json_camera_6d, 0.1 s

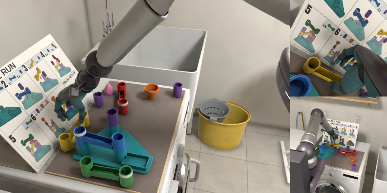R -235 70 892, 2 82 57, -95 -17 27, 45, tips 15 17 124, 24 76 125, 6 77 125, -10 40 66, -21 40 59. Base. Camera 1505, -2 -82 -57
{"arm": {"position": [-0.235, 0.070, 0.892], "rotation": [-0.313, 0.548, -0.776, -0.950, -0.168, 0.265], "gripper": 0.045, "thumb": [0.015, 0.017, 0.124], "index": [0.024, 0.076, 0.125], "middle": [0.006, 0.077, 0.125], "ring": [-0.010, 0.040, 0.066], "little": [-0.021, 0.040, 0.059]}, "base": [0.000, 0.000, 0.000]}

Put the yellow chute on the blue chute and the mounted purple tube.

{"arm": {"position": [-0.234, 0.078, 0.898], "rotation": [-0.313, 0.548, -0.776, -0.950, -0.167, 0.265], "gripper": 0.039, "thumb": [0.015, 0.022, 0.124], "index": [0.024, 0.072, 0.125], "middle": [0.006, 0.072, 0.125], "ring": [-0.010, 0.040, 0.066], "little": [-0.021, 0.040, 0.059]}, "base": [0.000, 0.000, 0.000]}
